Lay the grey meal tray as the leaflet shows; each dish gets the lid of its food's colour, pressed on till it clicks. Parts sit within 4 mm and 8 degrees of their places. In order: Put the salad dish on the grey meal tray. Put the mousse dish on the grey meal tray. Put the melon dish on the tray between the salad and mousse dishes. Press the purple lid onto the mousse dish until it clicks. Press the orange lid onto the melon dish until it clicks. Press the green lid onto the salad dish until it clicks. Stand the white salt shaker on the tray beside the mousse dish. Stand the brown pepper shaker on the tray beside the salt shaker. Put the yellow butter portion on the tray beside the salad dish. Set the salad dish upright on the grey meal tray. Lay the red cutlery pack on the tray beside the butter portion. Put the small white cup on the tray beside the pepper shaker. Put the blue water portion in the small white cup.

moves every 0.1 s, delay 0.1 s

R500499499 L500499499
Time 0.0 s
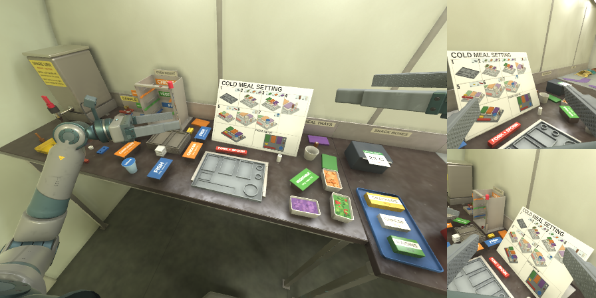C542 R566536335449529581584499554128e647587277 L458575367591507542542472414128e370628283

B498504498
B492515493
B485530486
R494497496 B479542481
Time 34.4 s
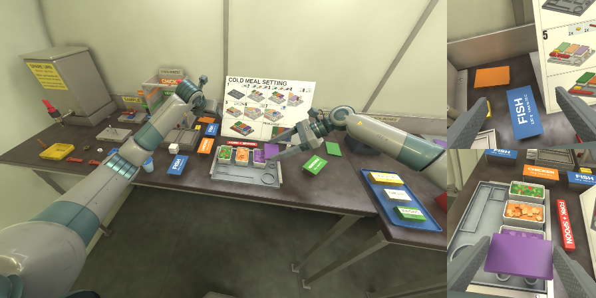C542 R547620378425565511515500599094e636576295 L482608429519570568596500474102e413604335

hold
hold
R500499499
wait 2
R487501502
R475503504500500500490
R468508505
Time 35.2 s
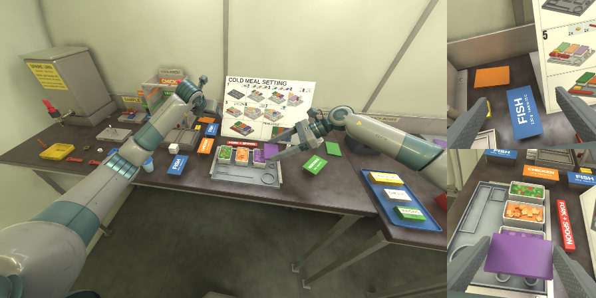C542 R545621379425565511515500599094e636576295 L482608429519570569596500474102e413604335

R471512505
R481516502
R491517500501501500500
R497517499
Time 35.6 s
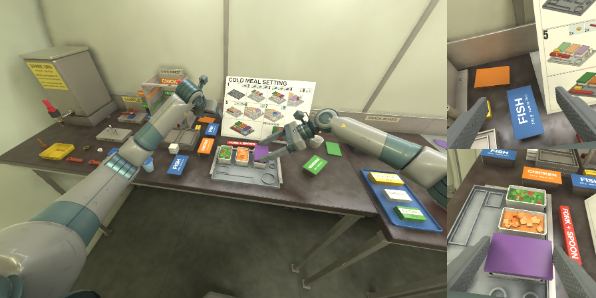C542 R536626380425565511515500599093e631579299 L482608429519570568596500474102e414604335

R499516499
R499518499
R499521499
R499520499
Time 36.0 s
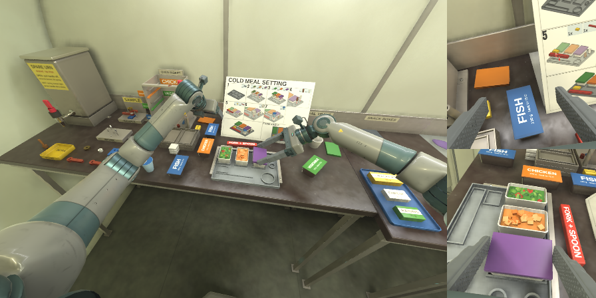C542 R536629381424564512516500599094e630582300 L482608429519570569596500474102e414604336

R500517499
hold
hold
R500509499 L500500501
R501503499499500497510e499494503
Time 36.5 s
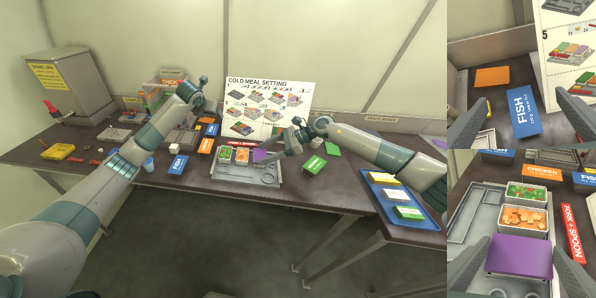C542 R536629382424563512516500599094e630582300 L482608429519570569596500474102e414604336

R501501499499500498506e499493504
Re499495503
R499495498
R500493497 L498497499
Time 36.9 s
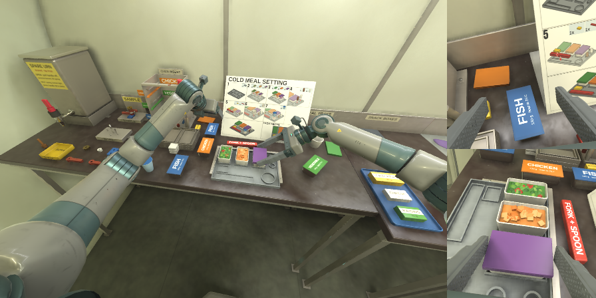C542 R536629381425565512516501599100e630580299 L482608429519571568596500474102e414603335

R501483498 L497503509
R506472500500503499500 L495510522
R523468505500513499500 L492515534
R543473510500524499484 L490516541
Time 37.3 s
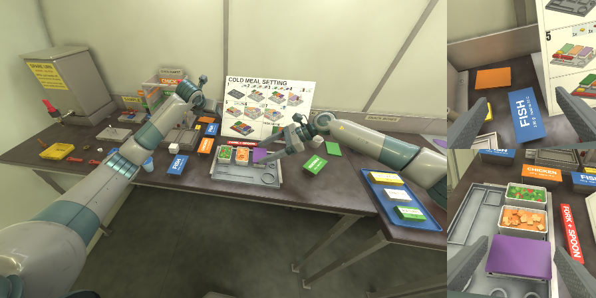C542 R537623381425565513518500598100e633576298 L481610433519571568596500473102e415603336

R562483513500533500500 L488516542
R570491514500537500500 L489516541
R574496514500539500500 L489517540
R574499514500539500500 L489516541
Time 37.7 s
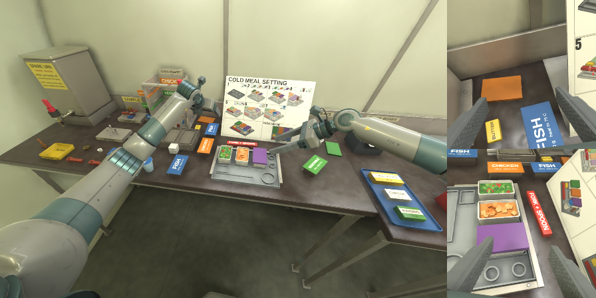C542 R557618386436566539552500585084e645569285 L477615448519571568596500473102e418599338

R574499514500539500500 L488517541
R575499513499539500500e516486475 L488516540
R576498513499540500500e512489480 L490514535
R577498512500540500500 L491511529
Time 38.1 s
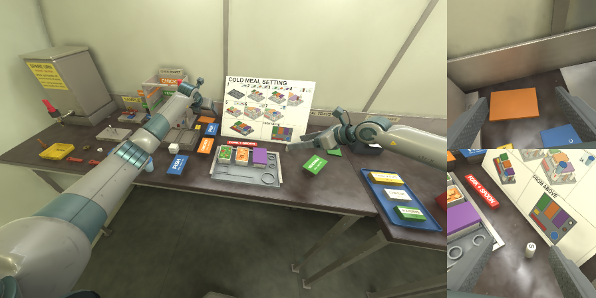C542 R582618391460566563584501554084e653564274 L474621462519571568596500473102e425594342

R577499511500540500500 L494507518
R577501510500540499500
R576505509500540499500
R572509507500539499500e495510508
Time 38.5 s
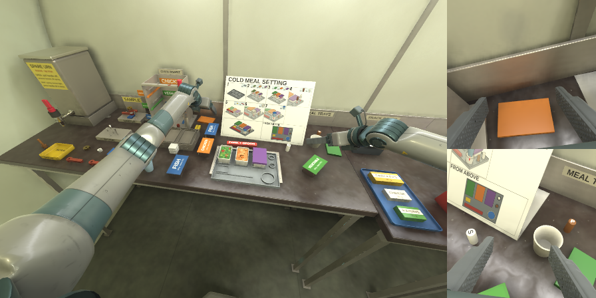C542 R608619395491567574599501511084e654566270 L472624468519571568596500473102e428591343

R561511506500533499500e493509512
R546511504500526499500e493508512
R527508501500516499500e494507510
R512503500500508500500
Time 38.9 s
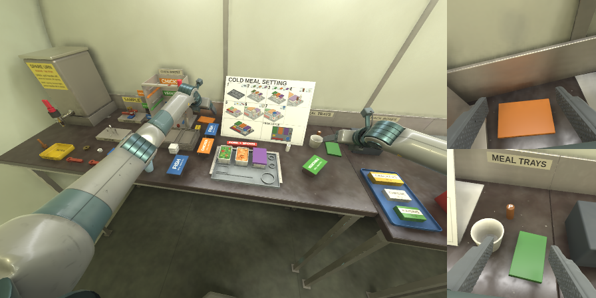C542 R628623397518567572597500475084e653568272 L472624468519570569596500474102e428591343

hold
hold
hold
hold
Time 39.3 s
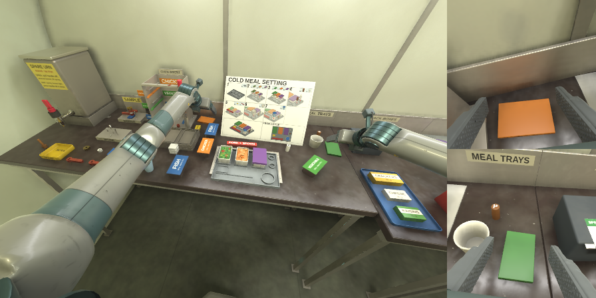C542 R630623397521567571596500471084e653569273 L472624468519570569596500474102e428591343

L499508498
L498516497499500501500
L498523497
L498523498
L499522498
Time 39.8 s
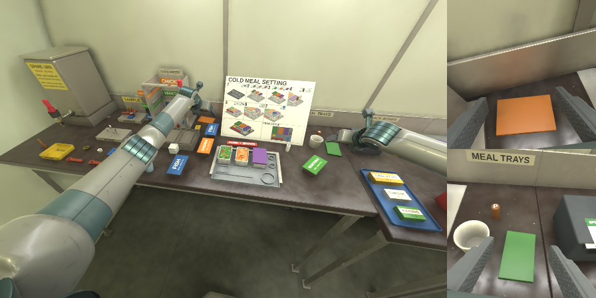C542 R630623397521567571596500471084e653569273 L472629468518571568596501474102e429593342

L499519498
L499513498
L499506498500500500488
hold
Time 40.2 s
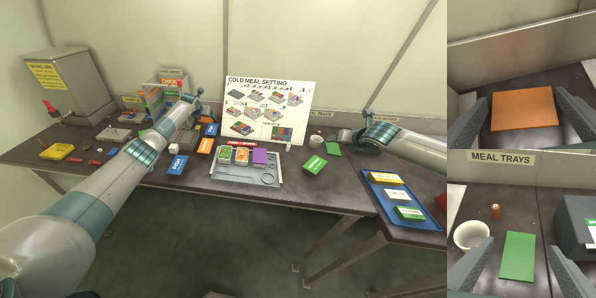C542 R630623397521567571596500471084e653569273 L472636468518571568596501474100e430595342

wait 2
L499498498
L500488493
L502476488e496501500
L503463483
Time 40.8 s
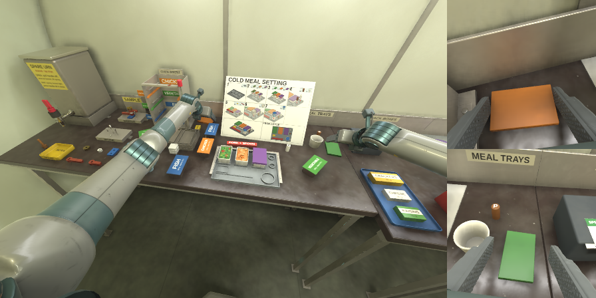C542 R630623397521567571596500471084e653569273 L472634466518571568596501474095e428596341

L504457480
L505454479
L505453479
L504454479
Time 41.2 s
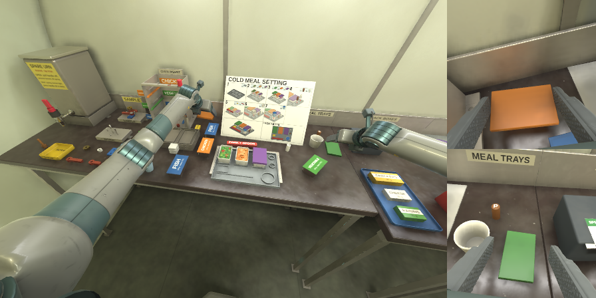C542 R630623397521567571596500471084e653569273 L474620460518571568596501474095e424595341

L505454478
L504454478
L505456477500501500500
L512467468500509499500
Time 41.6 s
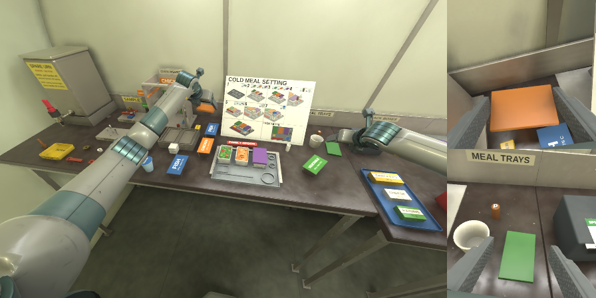C542 R630623397521567571596500471084e653569273 L475605453518571568596501474095e420591342

L519483458499519500500
L526502448499529500500e478518488
L529515443499536500500e477524485
L532524440499540499500
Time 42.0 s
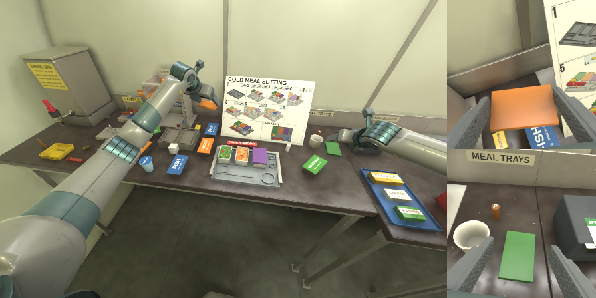C542 R630623397521567571596500471084e653569273 L481599442529571564591501458095e415592340

L532526439499541499500
L532527438499541499500
L531527437500541500500
L530527436500541500500
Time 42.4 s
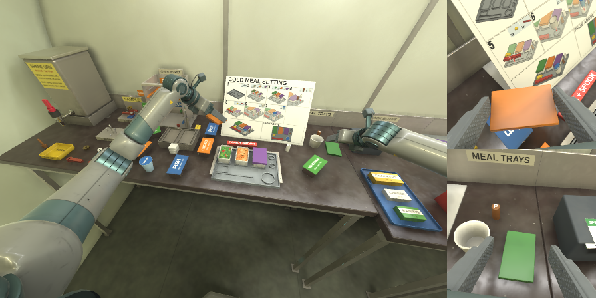C542 R630623397521567571596500471084e653569273 L492608423554572544563501423095e408600335

L529526435499541499500
L529524434499541499500
L528520436499540499500e516510500
L524514444499535500500e519507502
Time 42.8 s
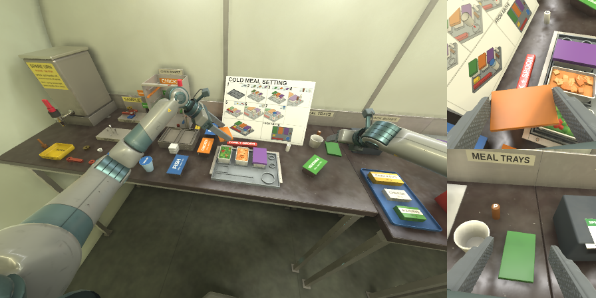C542 R630623397521567571596500471084e653569273 L503617399569572512516501401095e408606332

L518509455499527500500
L510504472500517500500
hold
L500500495
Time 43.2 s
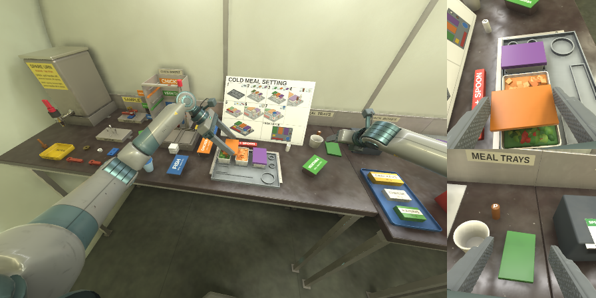C542 R630623397521567571596500471084e652569273 L509621385569572491486500401095e412607333

hold
hold
hold
hold
R500505503500500500492 L509499498
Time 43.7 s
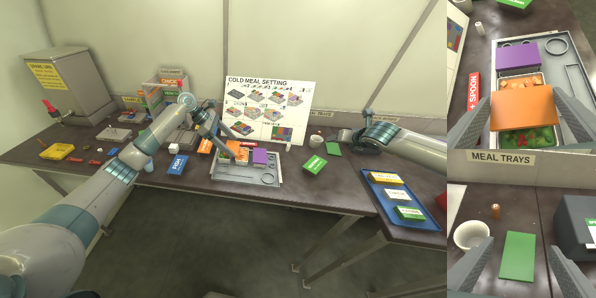C542 R630623397521567571596500471084e653569273 L510621385569572490485500401095e412607333

R502513508 L518500496500499500500
R503523512499501500500 L528502495
R504528513 L531504495500498500490
R502526510 L524508496
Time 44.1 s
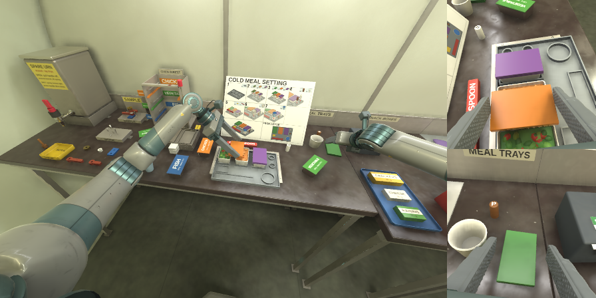C542 R631628400522567571595500470076e651571275 L516622384569572490486500401095e415608334

R501521505 L515512496
R500512501 L505514497
L501513498
L499514499
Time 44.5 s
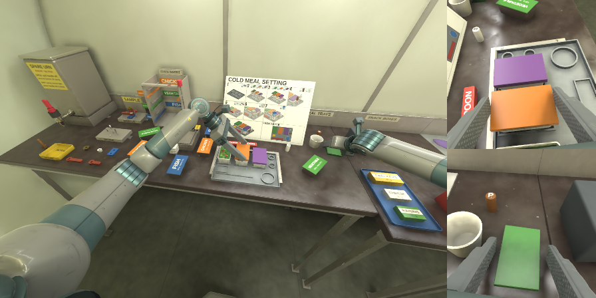C542 R632636402522568570595500470076e649575277 L521626383569572491487500401094e419610333

L500515499
L500516499
R499499500 L500518499
L500519499
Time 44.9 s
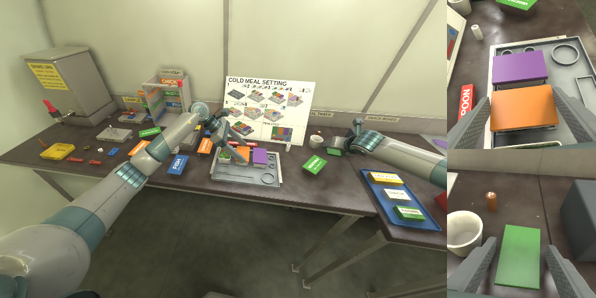C542 R632636403522567571595500470076e649575278 L522628384570571492487501401094e419612333

hold
hold
hold
R499499501500500499480
hold
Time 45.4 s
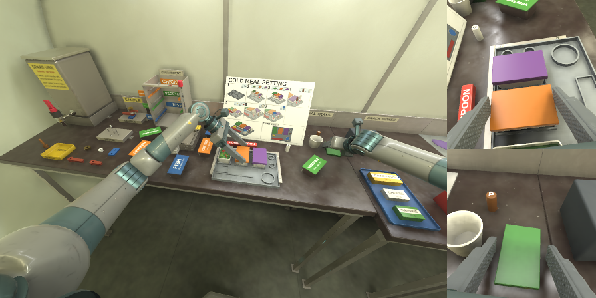C542 R632636403522567570595500470076e649575279 L522628384571570491487501401094e419612333

hold
hold
hold
R500500500500500500496
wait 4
R500500502
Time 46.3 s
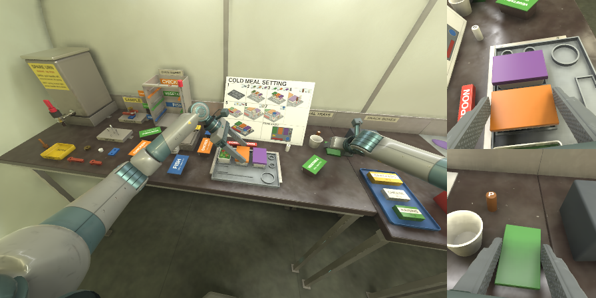C542 R632636403523567571595499470059e649575279 L522628384571570491487501401094e419612333

hold
hold
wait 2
L499509499
L499502500499500503510
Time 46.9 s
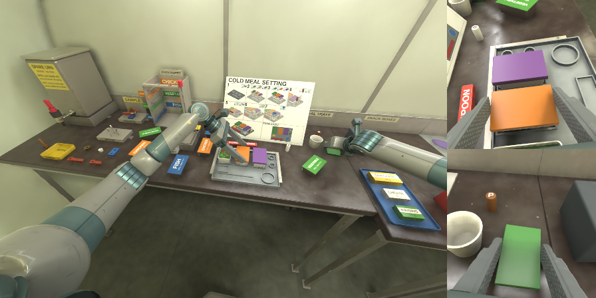C542 R632636404523567571595499470059e649575279 L522628384571570491487501401094e419612333

L499501500499500503506
R499498499 L500491500
R499486498e500492502 L498481499501499500500
R497472498e501486502 L495472502501497500500
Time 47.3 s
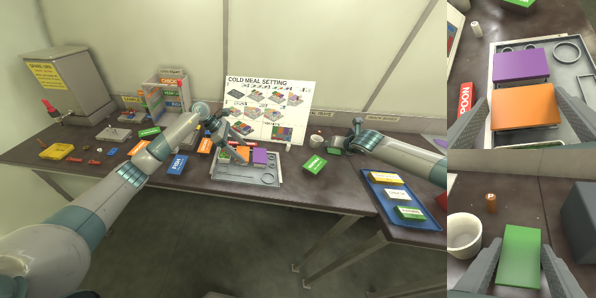C542 R632635403523567571595500470059e649574278 L521628383569572490487499401100e419610333

R484456497e501479504 L484469515501488499500e491491503
R468452493500499500500 L472473530501478499460e482494499
R446463490500498500500 L460484542500469499460e474500493
R431479487 L455492547500465499481e472502490
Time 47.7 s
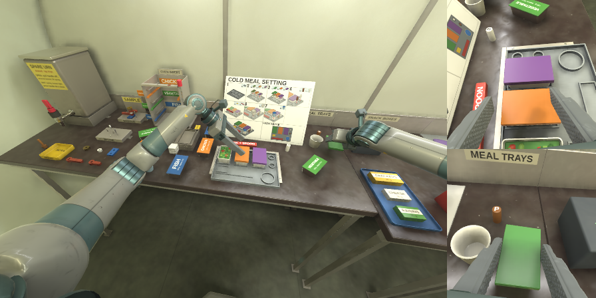C542 R628624402522567571595500470059e649569278 L517620388570572499498501400070e416608333

R422493486499497500500 L452497549501464499500e474504489
R420498485 L452499549501463499500e479505490
R420500485500497500500 L452499549501463499500
R419499484500497500500 L451500549501463499500
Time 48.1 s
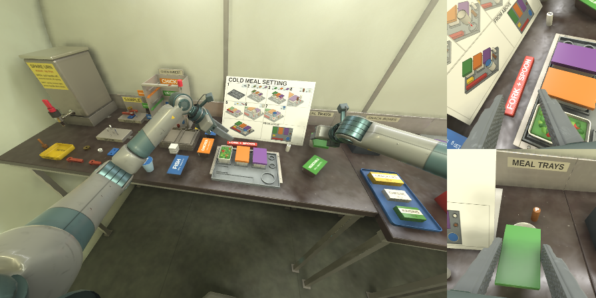C542 R601619397520567571596499473059e643569288 L500618406563571531543500410051e405609329

R419499484500497501500e467509537 L450499548501463500500
R419499484500497501500e463506539 L449500548501463500500
R419499485e458506541 L449501547501462500500
R420499485500497500500e454506541 L449503546501462500500
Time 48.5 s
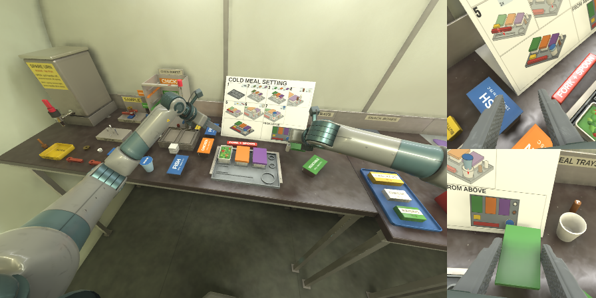C542 R574619392517567572597500476059e632571300 L484618423545570555577500436051e403609328

R419499485500497500500e449507541 L450507544501463499500
R420499484500497500500e446507539 L452510541501464500500
R420499484500497500500e443507537 L460511534501469500500
R420499484500497500500e438507535 L469510525501476500500
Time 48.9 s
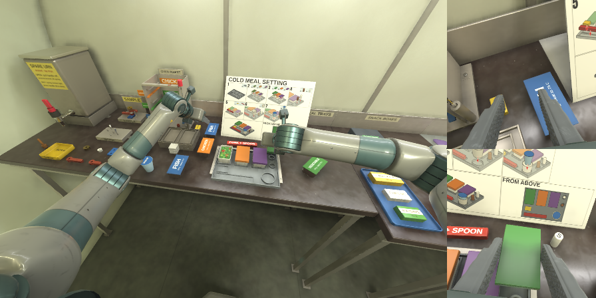C542 R547619387515567572598500479059e614573313 L467621437520570569596499473051e408610329

R420499484500497500500e436506532 L482507514501486500500
R420499484500497500500e433493531 L492503506501493501500
R421500484e432478529
R427501485500498500500e434475524 L500499499
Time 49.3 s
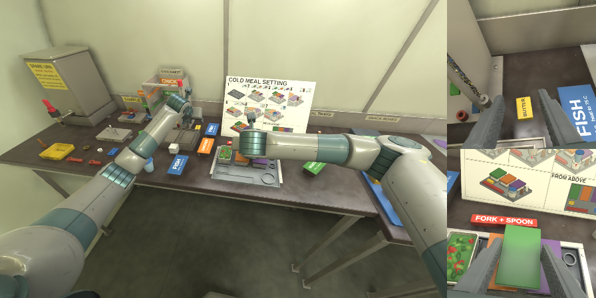C542 R520619382513567573598500482059e592572324 L461624443508569572599500490051e411610330

R440502487500498501500e443481517
R456502490500498501500e460489510
R476501494e477493505
R490500496
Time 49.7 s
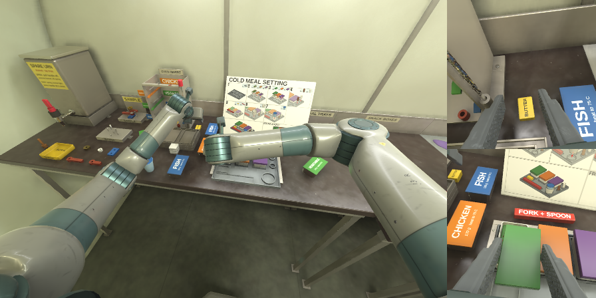C542 R501620378512567573599500484059e576566329 L461624443507569572600500490051e411610330

hold
hold
hold
hold
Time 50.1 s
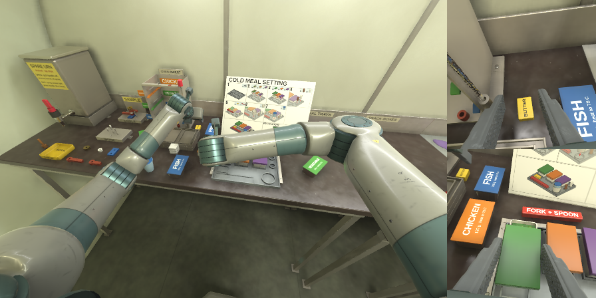C542 R499620378511567573599501485059e575566329 L461624443507569572599500490051e411610330

hold
hold
R502498498 L502498499
hold
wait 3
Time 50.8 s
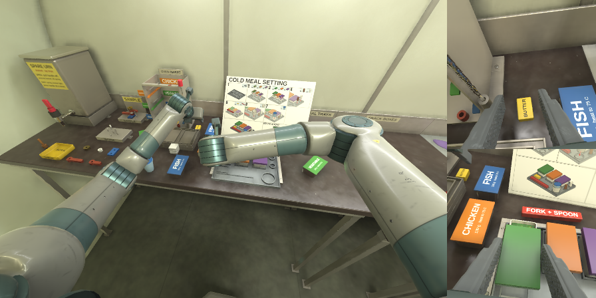C542 R499620377511567573599501485059e576566329 L461624443507569572599500490051e411610330

R503500511
R505502522500501500490
R507507528
R506513524
R504516515
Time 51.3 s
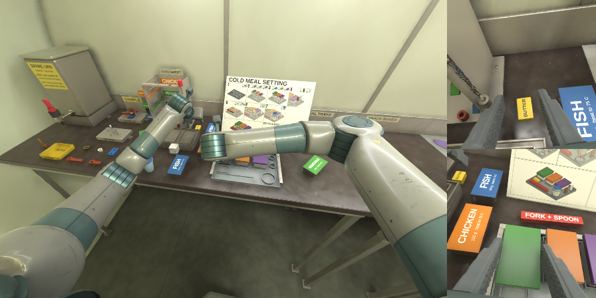C542 R500622384512568573599500484059e576567328 L461624443507569572599500490051e411610330

R502517506 L501498498
R501516501
R501517499
R501517499
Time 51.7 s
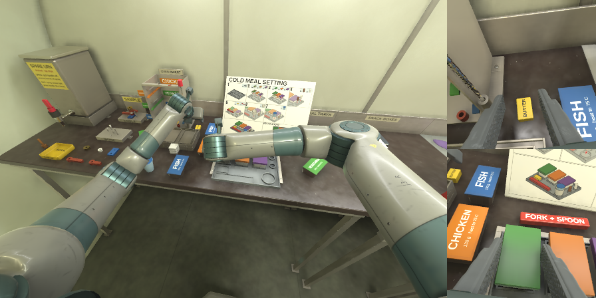C542 R500627387511567574599501484059e576570328 L461623443507569572599500490051e411610330

R502518500
R502517500
hold
hold
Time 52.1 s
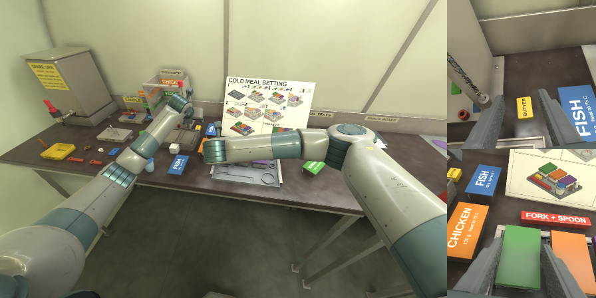C542 R501628389512565575599500484059e576572329 L461623443507569572599500490051e411611332

hold
hold
R501509499e501500500
R501502497497500501510
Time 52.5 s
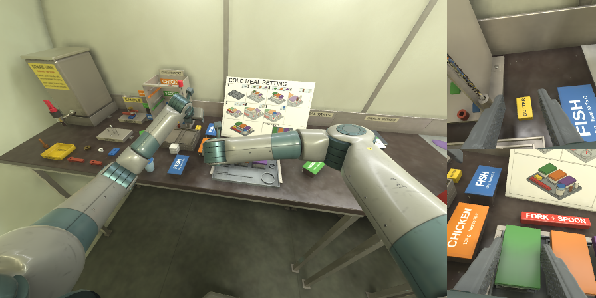C542 R501628389512565575599500484059e576571329 L461623444507569572599500490051e411611332

R500501497497500501506
hold
R500494497
R501493496
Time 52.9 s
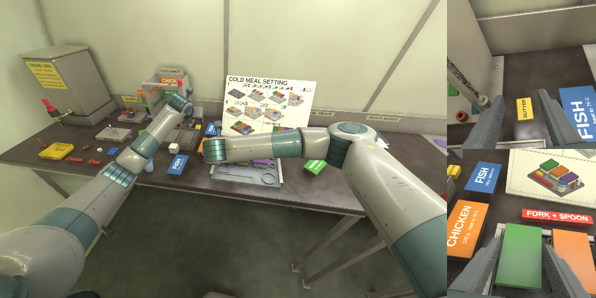C542 R500628387512567573599500484065e576570328 L461623443507569572599500490051e411610330

R503483498
R509472501
R529469504
R553475506499500500477e548480490
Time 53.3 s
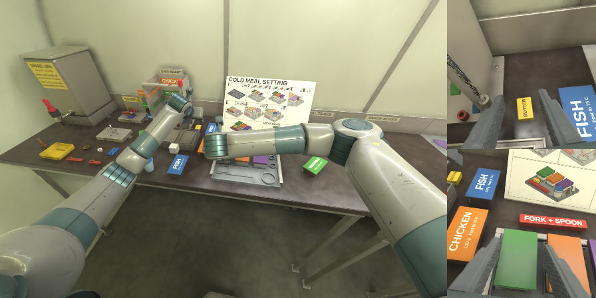C542 R502623387511567573599501484065e577568328 L461623443507569572599500490051e411610330

R572485508
R582492509499500500500
R584497509
R584499510499499500500e570496466
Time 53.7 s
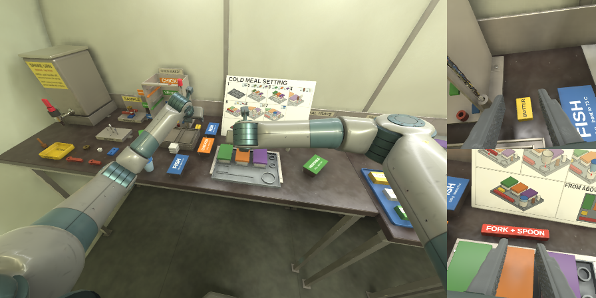C542 R525617390511568572599500484042e596562323 L461623443507569572599500490051e411610330

R584500510e566494463
R584500510e561493461
R583503509499500500500
R578505509
